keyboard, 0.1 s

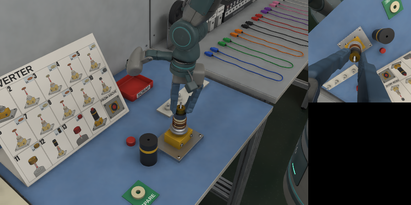R 69 600 705, -7 100 1, -100 -7 3, 26. Base. Camera 748, 0 64 77, 100 -1 0

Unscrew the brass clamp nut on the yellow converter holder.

> d1 s3 q13 x10
